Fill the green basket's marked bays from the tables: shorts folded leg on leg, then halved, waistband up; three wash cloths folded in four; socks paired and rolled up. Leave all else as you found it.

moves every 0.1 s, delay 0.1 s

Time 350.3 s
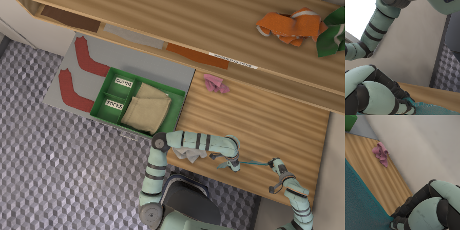C577 R617756246500600508498492600000t513535604i518541605m504534603e648760170 L567756245500600500441500581000t513465606i518459605m504457606e483721269

hold
hold
hold
hold
hold
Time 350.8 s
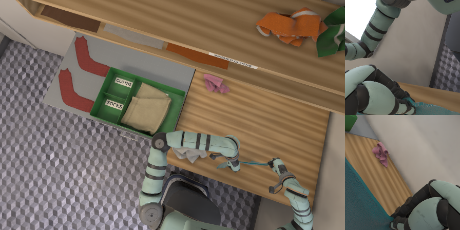C577 R617757246500600508498492600000t513535604i518541605m504534603e648760170 L567756244500600500441500581000t513465606i518459605m504457606e483721269

hold
hold
hold
hold
hold
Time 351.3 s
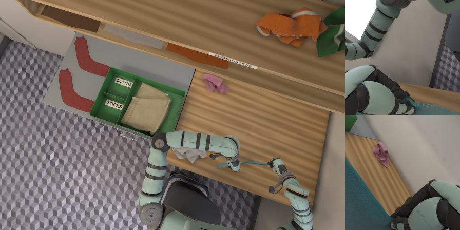C577 R617757246500600508498492600000t513535604i518541605m504534603e648760170 L567756244500600500441500581000t513465606i518459605m504457606e483721269

hold
hold
hold
hold
R498501502 L498502502
R498506505 L498506505
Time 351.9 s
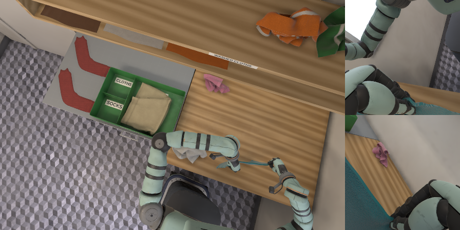C577 R617757246500600508498492600000t513535604i518541605m504534603e648760170 L567756245500600500441500581000t513465606i518459605m504457606e483721269

R499512510 L498512510
R499516515 L499517515
R498515518 L498515518
R498511519e488515517 L498511520
R498508521 L498508522
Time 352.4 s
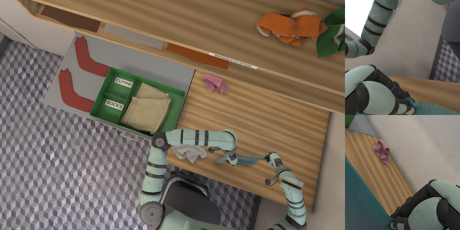C577 R617765254500600508498492600000t513535604i518541605m504534603e645766174 L566764252500600500441500581000t513465606i518459605m504457606e483727271

R497507524 L498508523
R498508524 L498508524
R498509523 L498509523
R498512521 L498512521
R499514520 L498514520e507517500
